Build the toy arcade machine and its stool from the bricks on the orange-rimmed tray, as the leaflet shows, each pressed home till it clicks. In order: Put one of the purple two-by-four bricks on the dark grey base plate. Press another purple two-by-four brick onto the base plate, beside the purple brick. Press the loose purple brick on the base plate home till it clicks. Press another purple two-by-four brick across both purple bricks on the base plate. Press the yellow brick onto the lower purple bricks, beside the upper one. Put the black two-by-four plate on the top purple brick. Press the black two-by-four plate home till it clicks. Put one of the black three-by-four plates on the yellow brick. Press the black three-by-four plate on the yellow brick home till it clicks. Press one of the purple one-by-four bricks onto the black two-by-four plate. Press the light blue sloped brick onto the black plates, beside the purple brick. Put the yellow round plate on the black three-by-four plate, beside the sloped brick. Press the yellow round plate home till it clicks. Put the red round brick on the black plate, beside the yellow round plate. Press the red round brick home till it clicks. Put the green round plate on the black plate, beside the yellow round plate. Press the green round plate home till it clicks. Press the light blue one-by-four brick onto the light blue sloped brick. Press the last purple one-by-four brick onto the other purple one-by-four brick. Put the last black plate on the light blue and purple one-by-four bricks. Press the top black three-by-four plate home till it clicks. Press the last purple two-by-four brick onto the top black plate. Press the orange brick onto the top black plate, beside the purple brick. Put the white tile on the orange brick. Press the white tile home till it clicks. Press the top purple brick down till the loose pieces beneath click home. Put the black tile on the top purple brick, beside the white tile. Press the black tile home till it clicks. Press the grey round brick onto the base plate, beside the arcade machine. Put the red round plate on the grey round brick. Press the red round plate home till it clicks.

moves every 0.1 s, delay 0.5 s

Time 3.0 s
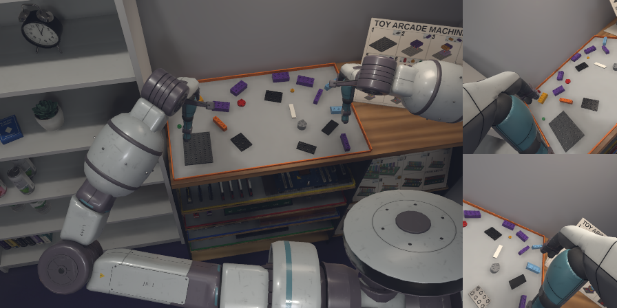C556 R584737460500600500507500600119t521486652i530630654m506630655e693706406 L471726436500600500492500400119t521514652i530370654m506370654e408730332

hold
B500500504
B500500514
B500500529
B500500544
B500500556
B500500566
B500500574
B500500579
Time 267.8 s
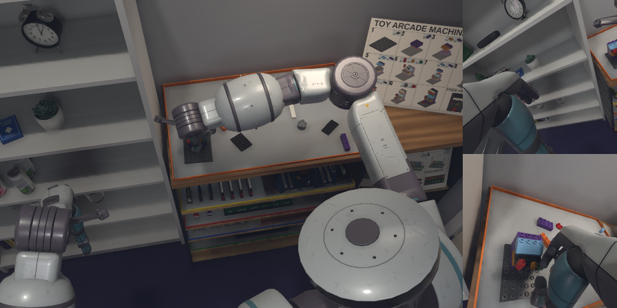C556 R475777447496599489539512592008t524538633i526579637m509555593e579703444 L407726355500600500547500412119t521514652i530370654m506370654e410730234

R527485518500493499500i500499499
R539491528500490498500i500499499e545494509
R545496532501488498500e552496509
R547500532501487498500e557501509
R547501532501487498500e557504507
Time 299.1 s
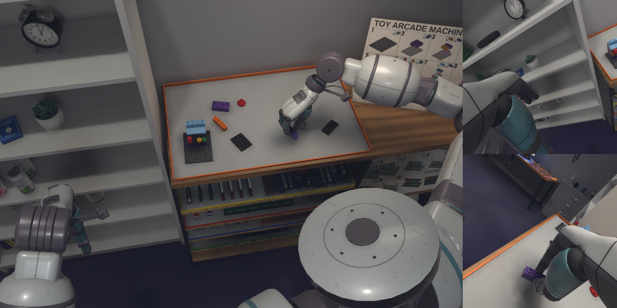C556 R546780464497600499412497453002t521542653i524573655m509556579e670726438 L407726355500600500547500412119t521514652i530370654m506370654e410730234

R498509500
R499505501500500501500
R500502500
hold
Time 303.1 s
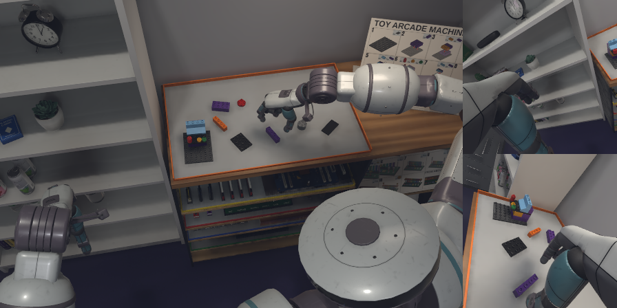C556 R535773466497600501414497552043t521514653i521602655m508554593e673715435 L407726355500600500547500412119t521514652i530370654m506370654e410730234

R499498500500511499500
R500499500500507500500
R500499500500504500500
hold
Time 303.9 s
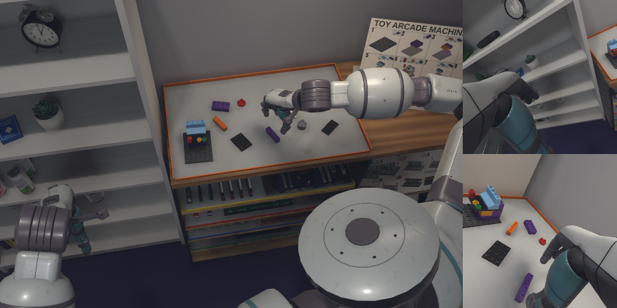C556 R536772466498600502440497580043t521514653i521602655m508554593e669713437 L407726355500600500547500412119t521514652i530370654m506370654e410730234

R499521497500504499500
R499522498500503499500
R499522499e496504503
R500519499501501500500
R501515499
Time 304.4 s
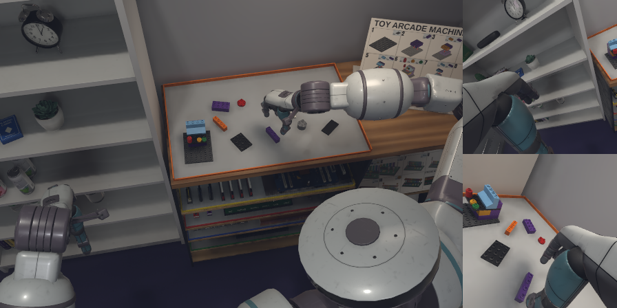C556 R535774466498600503442497581043t521514653i521602655m508554593e668713437 L407726355500600500547500412119t521514652i530370654m506370654e410730234

R500512499
R500510500
R500507501
hold
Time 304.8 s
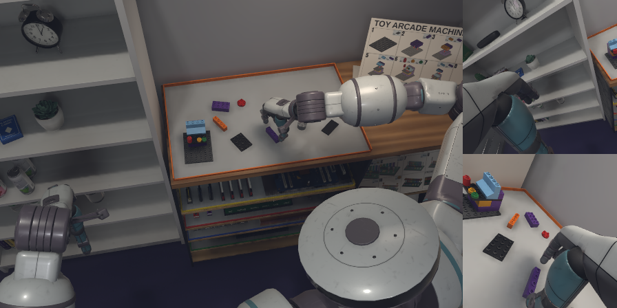C556 R535783465499600503444497583043t521514653i521602655m508554593e666715439 L407726355500600500547500412119t521514652i530370654m506370654e410730234

R500501500
Rt500503500i500499500
Rt500507500i500495500
Rt500510500i500492500
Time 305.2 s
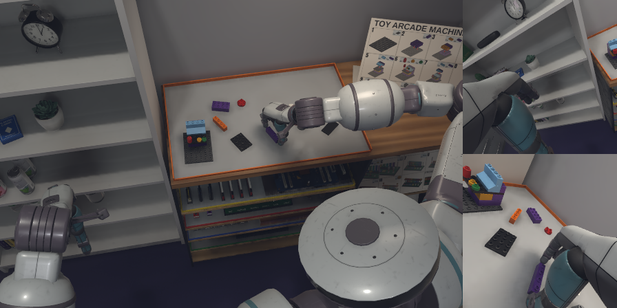C556 R535787465499600504445497583043t521514653i521602655m508554593e666717439 L407726355500600500547500412119t521514652i530370654m506370654e410730234

Rt500505500i501489500
Rt501504500i501495500
Rt501516498i502484498m501500497
Rt502528495i503474495m501499496
Rt503531494i504471494
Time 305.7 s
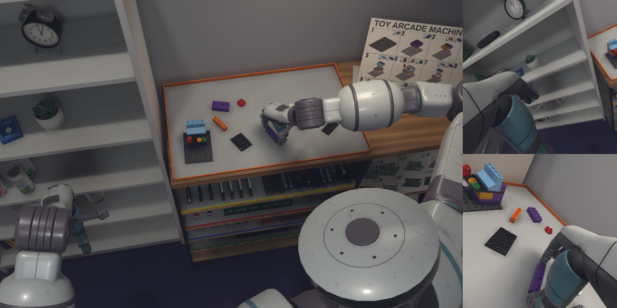C556 R535787465499600504445497583038t521519653i521599655m508554593e666718439 L407726355500600500547500412119t521514652i530370654m506370654e410730234

Rt503533493i504469493m500500496
Rm500500496
Rm500500496
Rm500500496
hold
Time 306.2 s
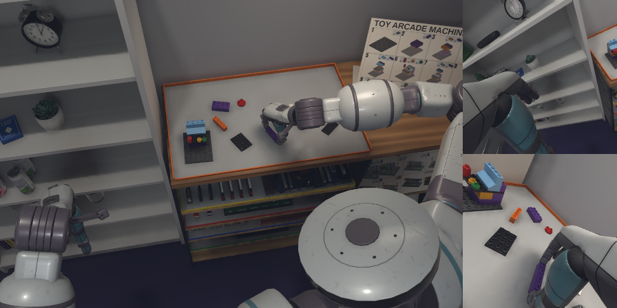C556 R535787465499600503445497583036t521519653i521597655m509554590e666718439 L407726355500600500547500412119t521514652i530370654m506370654e410730234

Rm500500496
R500496500
R500488500m500501497
R494480500500497500500
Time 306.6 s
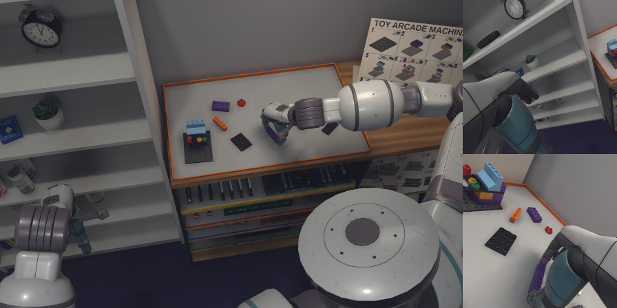C556 R535787465499600503445497583035t521520653i521597655m509554585e666718439 L407726355500600500547500412119t521514652i530370654m506370654e410730234

R483477501500492500500e491488502
R472478501500487500500e483486505
R464481501499483500500e476489508
R460483501499481500500e474491509
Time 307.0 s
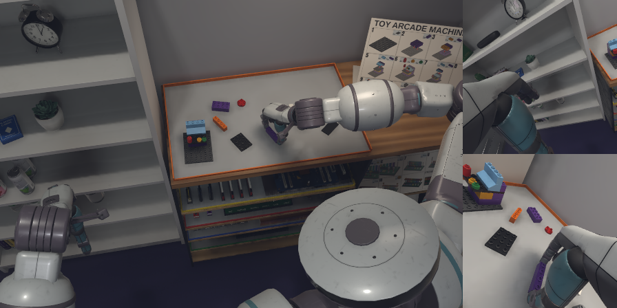C556 R535786465499600503445497583035t521520653i521597655m509554581e666717439 L407726355500600500547500412119t521514652i530370654m506370654e410730234

R460484501500481500500e472492509
R460486500500481501500e470495509
R460486500500481501500e470494508
R460487501500481501500
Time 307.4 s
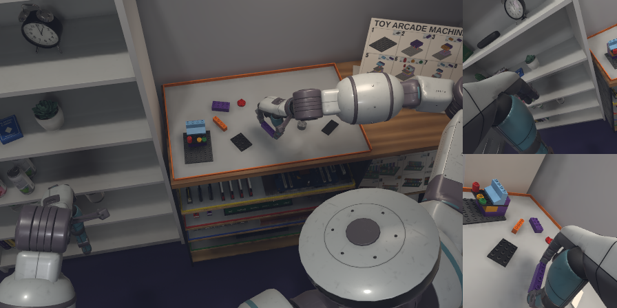C556 R527777465499600503435497576036t521520653i521597655m509555580e660712441 L408725355500600500547500412119t521514652i530370654m506370654e410730234

R460486501500481501500
R460486501500481501500
R460486501500481501500
R460487501500481500500e460503507
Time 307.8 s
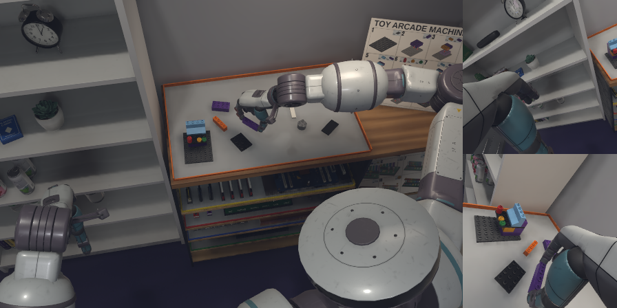C556 R511771466499600502417498556036t521520653i521597655m509555580e648709445 L407726355500600500547500412119t521514652i530370654m506370654e410730234

R460487501500481500500e460505506
R461488500500482501500e460507505
R464491501499483501500e460509504
R469493501500485500500
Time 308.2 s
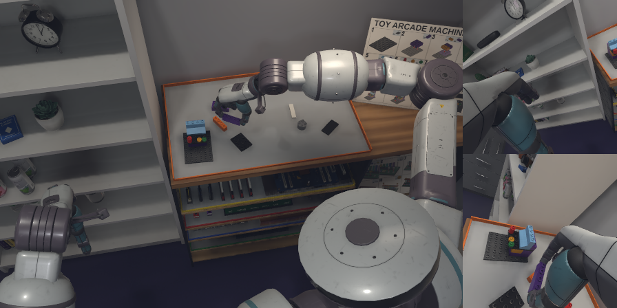C556 R495765467498600502405497532036t521520653i521597655m509555580e634710449 L407726355500600500547500412119t521514652i530370654m506370654e410730234

R474495501500488500500
R481499500500491500500
R487503500500494501500
R493505500
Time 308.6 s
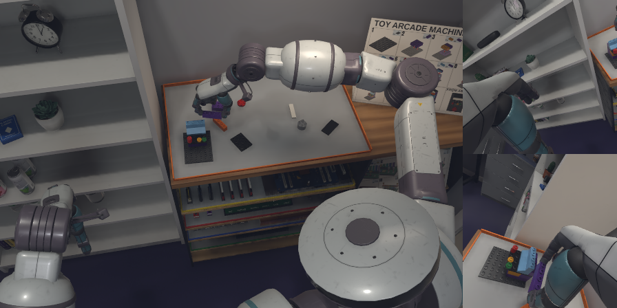C556 R479760467497600501400497506036t521520653i521597655m509555580e617712451 L407726355500600500547500412119t521514652i530370654m506370654e410730234

hold
hold
hold
hold
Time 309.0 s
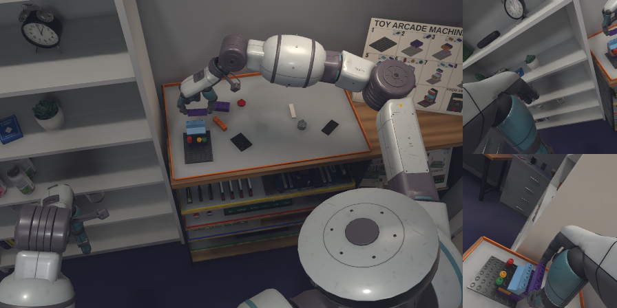C556 R470759467498600500401498490036t521520653i521597655m509555580e607715452 L407726355500600500547500412119t521514652i530370654m506370654e410730234

R500505501500499500500
R500510502
R500514501500499500500
R501512501
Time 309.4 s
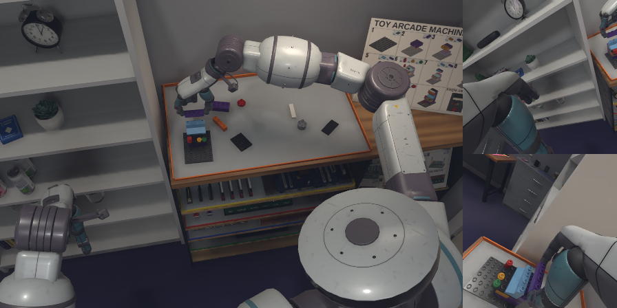C556 R468760467497600501401497489036t521520653i521597655m509555580e606716452 L408726355500600500547500412119t521514652i530370654m506370654e410730234

R501510499
R501508499
R500506499e500499500
R500505500
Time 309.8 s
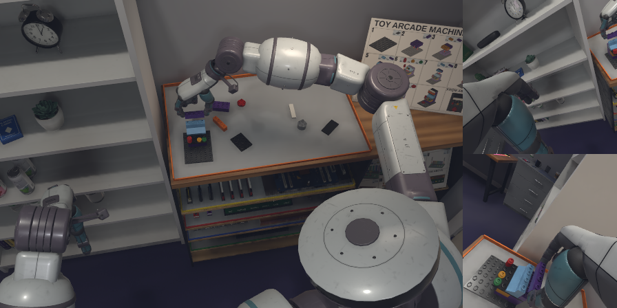C556 R468763468497600501401497487036t521520653i521597655m509555580e606718452 L407726355500600500547500412119t521514652i530370654m506370654e410730234

R500503500
R500504499
hold
R499503499
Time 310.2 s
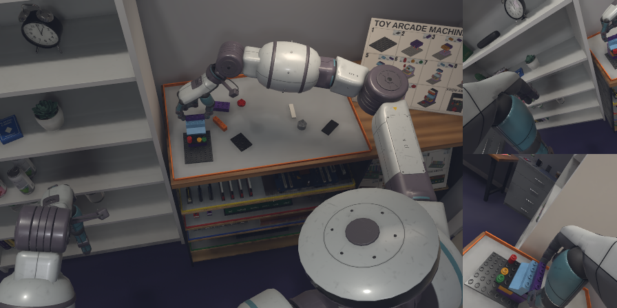C556 R469767468497600501401497487036t521520653i521597655m509555580e607720453 L407726355500600500547500412119t521514652i530370654m506370654e410730234

R499506500
R499509500
R500511500
R500514500
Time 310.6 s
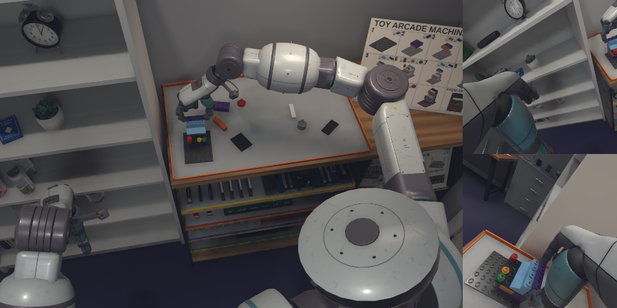C556 R469768467497600501401497487036t521520653i521597655m509555580e607720453 L407726355500600500547500412119t521514652i530370654m506370654e410730234

hold
hold
R499505500
R499500500
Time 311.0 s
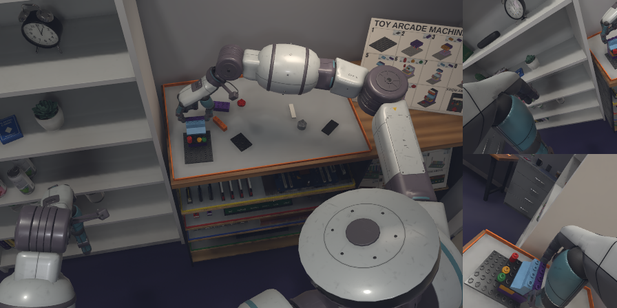C556 R468769467496600501401497487036t521520653i521597654m509555580e607721453 L408725355500600500547500412119t521514652i530370654m506370654e410730234

R499500500
R500500500
hold
hold
hold
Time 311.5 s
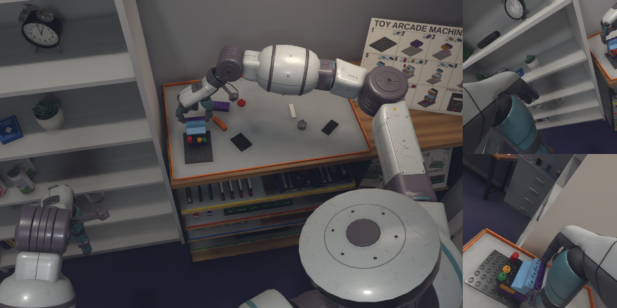C556 R468769467497600501401497488036t521520653i521597654m509555580e607721453 L408726355500600500547500412119t521514652i530370654m506370654e410730234

Rt502528495i504473496m500501499
Rt501513500i502489501m500500501
Rt501496503i501509503m500499506
Rt500477501i500527499m500501509
Rt499470498i500526498m500501509
Rt500475497i500519497m500500507
Rt500485497i500510498m500499505
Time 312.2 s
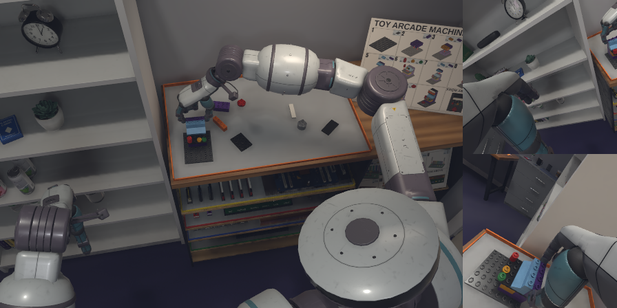C556 R468769467497600501401497487036t521520653i521597655m509556579e607721453 L407726355500600500547500412119t521514652i530370654m506370654e410730234

R500499500
hold
hold
hold
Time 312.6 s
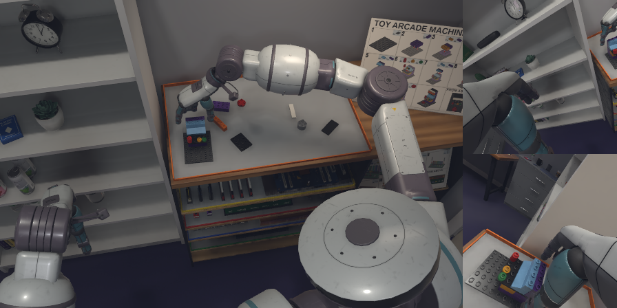C556 R468769467497600501401497487073t521496654i521623655m509556589e607721453 L407726355500600500547500412119t521514652i530370654m506370654e410730234

R500492500t500503501i500496501e499493499
R502484500500499500500e501489498
R510477498500496500500i500497501
R521479496500492500500t500504501i500494501
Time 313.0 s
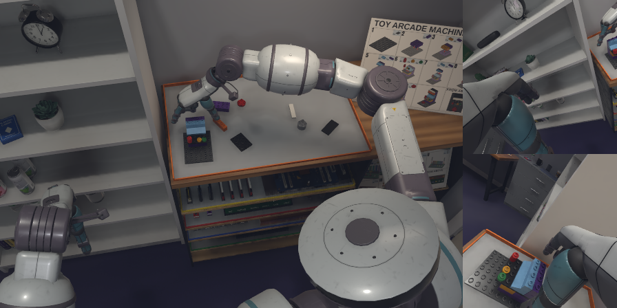C556 R468769467497600501401497487085t521486652i521629653m509555592e607721453 L407726355500600500547500412119t521514652i530370654m506370654e410730234

R534491495500487500500t500506500i500491501
R542501494499483500500t500509500i500489501
R547512493499481499500t500510500i500489500e534518502
R547515492499481499500t500510500i500489500e533518501
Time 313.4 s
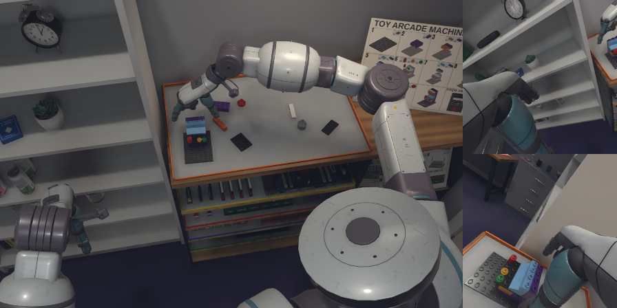C556 R470764467497600501401497485081t521489653i521626654m509555592e608718452 L407725355500600500547500412119t521514652i530370654m506370654e410730234

R544517492499482499500t500511500i500489498e530518500
R540515493498483500500t500511499i500490492e526515499
R534516494498486499500t500510495i501490487
R527516495499489499500t502511488i503491484
